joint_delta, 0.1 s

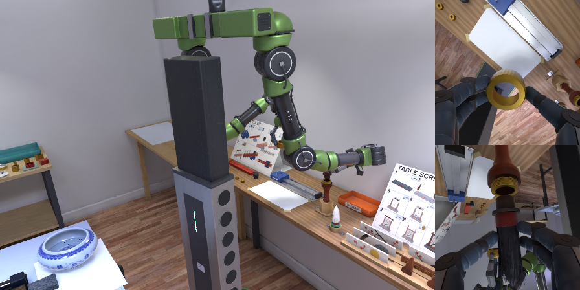R joints 29 8 78 -111 95 -25, 452 -222 1039, -32 82 -47, -93 -37 0, 25, tips 0 -20 145, 12 21 146, -12 22 146. L joints -24 0 122 21 -93 148, 426 29 1115, -4 7 -100, 45 -89 -8, 43, tips 0 30 145, 12 -31 146, -12 -30 146. Torso joints 827. Base. Camera -896 -1037 1735, 61 72 -34, 74 -66 -9

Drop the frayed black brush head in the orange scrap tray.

R484521538441484493485t500515495i500489496m500486496 L500501500500500500485t500480494i500517496m500518495 B500500500
